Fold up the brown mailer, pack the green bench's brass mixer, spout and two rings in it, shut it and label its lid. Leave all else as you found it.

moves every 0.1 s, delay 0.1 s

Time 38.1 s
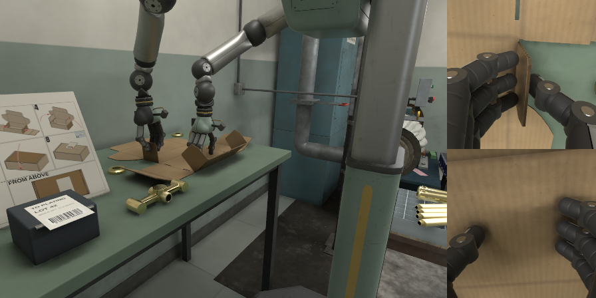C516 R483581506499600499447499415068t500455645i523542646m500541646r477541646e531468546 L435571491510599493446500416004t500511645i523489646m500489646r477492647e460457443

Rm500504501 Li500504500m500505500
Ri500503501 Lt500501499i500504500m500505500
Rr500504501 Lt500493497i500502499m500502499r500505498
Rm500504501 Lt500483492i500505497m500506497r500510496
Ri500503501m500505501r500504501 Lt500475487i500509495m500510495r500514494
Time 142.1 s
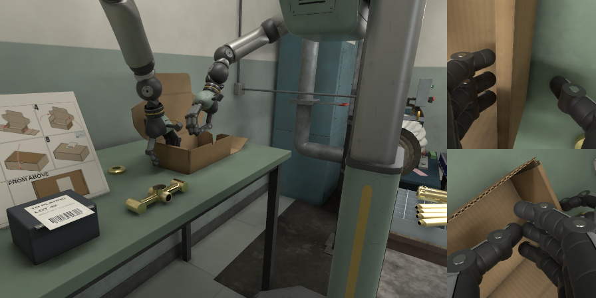C516 R478554484470581450426447459000t500493644i523503646m500507647r477502646e550463567 L452574474511598518450521416051t500536645i523467647m500467647r477467647e446458401

Lt500498500
L501499499t500499500
R503499503m500497499 L502496499
R512498523501497502500t500498500i500504501m500500499r500504501 L504481498498500501500
R522496544502493504500t500492501i500510501m500507500r500510501e530484520 L507465497496500503500e495477503
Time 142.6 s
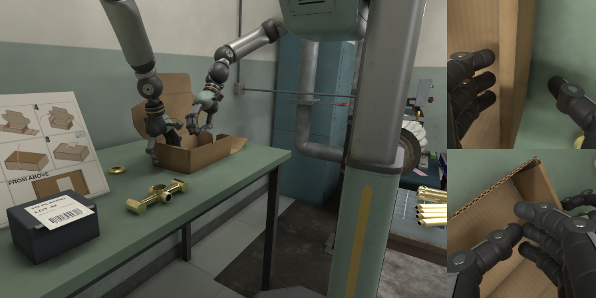C516 R479554489470581450427446457000t500492644i523503646m500507647r477503646e553462569 L452570474510598517449520416050t500535645i523467647m500467647r477467647e446456401

R527495553503492505500t500488501i500514501m500511500r500514501e536479522 L510457498491500506500
R528496554503492505500t500489500i500512500m500510500r500512500 L512459500488501508500
R527496553503492505500 L515470510490500506500
R525496553503492505500t500497500m500502500 L519482520493500504500
R524497551502492505500 L523492528496500502500
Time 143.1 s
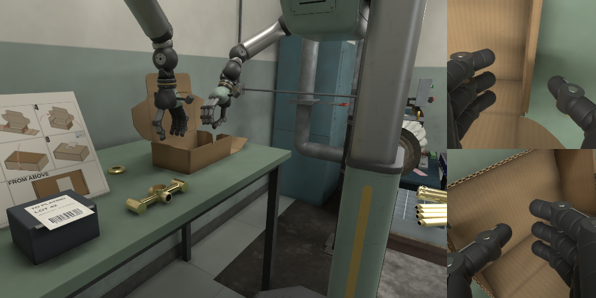C516 R492551519469581450440442444019t500481645i523517647m500518647r477517646e574453580 L459553478500600501448501415050t500535645i523467647m500467647r477467647e445445414

R523497549502493505500e527485507 L524501530
R523497548502493505500 L519516523
R522498547502493504500 L511530512
R521500546502494504500 L506540505e511523515
R520502544501494505500 L502543502
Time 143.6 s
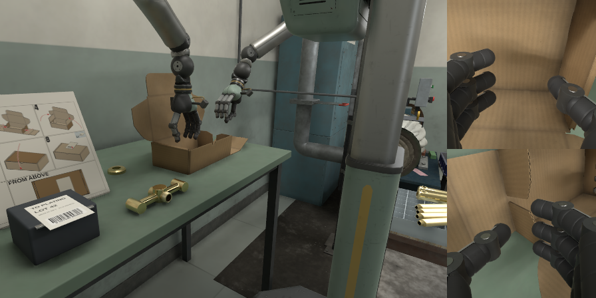C516 R504551547468579448454439435020t500480645i523518647m500518647r477518646e588446583 L467564489500600499448500414050t500535645i523467647m500467647r477467647e451453429

R520515539500496503500 L501541501
R520527534500498502500 L502536500
R519535529499499502500 L501527500
R517537524 L501519499
R510524513499500501500 L500509498
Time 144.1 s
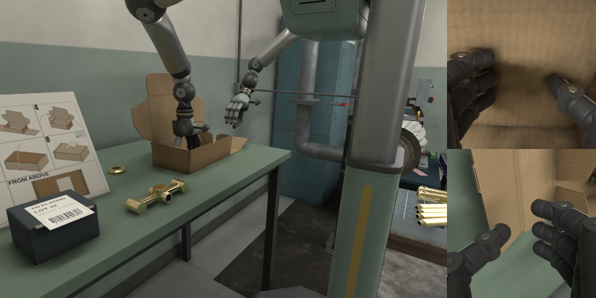C516 R513565566467577445460436435020t500480645i523518647m500518647r477518646e589453582 L467581490500600500448500415049t500535645i523468646m500468646r477468646e456464432

R503508503 L499506497
Lm500498501r500498501
R499499499
hold
Lm500497501r500497501
R499499499 Li500498501
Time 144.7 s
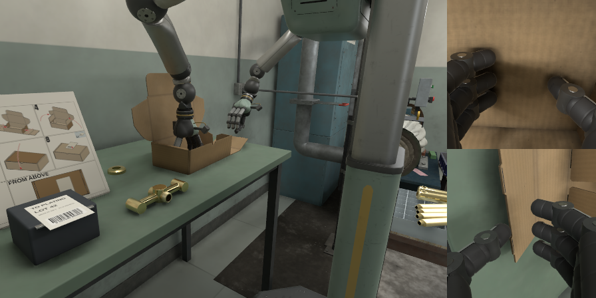C516 R514568567466576445460435435020t500480645i523518647m500518647r477518646e588455582 L467581490500600501448501415049t500535645i523468646m500468646r477468646e456464432

R498498499
hold
R499499499 Lt500499501r500496502
Lm500496501
hold
R500504499 Lt500500501
R500515499498500501500 Lr500496501
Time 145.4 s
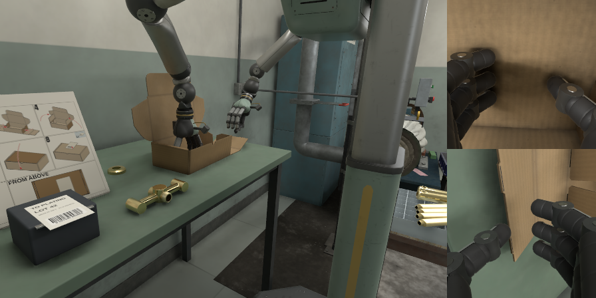C516 R514568567466576445460435435020t500480645i523518647m500518647r477518646e587455581 L467581490500600501448501415049t500534645i523467647m500467647r477468647e456464432

R498522497496500503500
R495519492496500503500
R492513488496500503500 Lr500495501
R490507485497500502500 Lt500501500
R490504483498500501500
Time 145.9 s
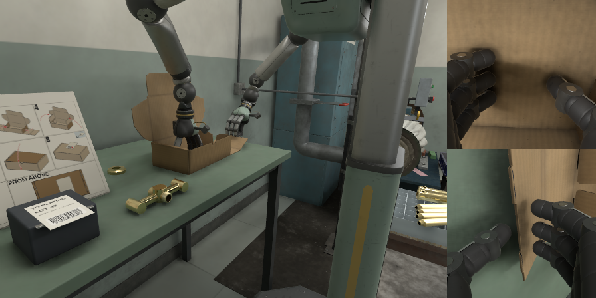C516 R511577562463570439463429440020t500480645i523518647m500518647r477518646e582464578 L467581490500600500448500415049t500534645i523467647m500467647r477468646e456464432

R489501483
R491501486e495501499 Lm500496501
R495500492e496499500
Re498500500
hold
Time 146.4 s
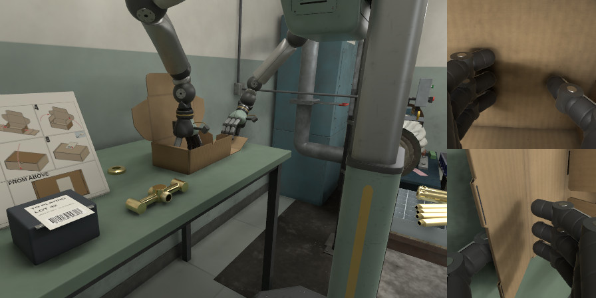C516 R508578556463570438464428441020t500480645i523518647m500518647r477518646e581465578 L467581490500600501448501415049t500534645i523467647m500467647r477468646e456464432

Lt500502500r500494501
Rt500503500i500497500m500497500r500498500
Rt500505500i500495500m500494500r500495500
Rt500505500i500495500 Li500498500
Rt500505500i500495500m500494500r500495500
Rt500501500i500495500m500494500r500495500 Lr500494502
